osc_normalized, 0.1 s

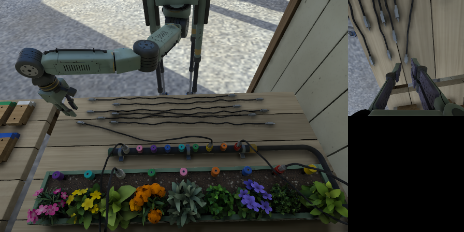R 677 -458 117, 0 0 -100, 98 -20 0, 24. Base. Camera 1123 -18 716, -56 -1 -83, 1 100 -2

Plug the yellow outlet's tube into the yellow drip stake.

[0.001, 0.004, -0.088, 0.000, 0.000, 0.000, 0.60, 0.000, 0.000, 0.000]
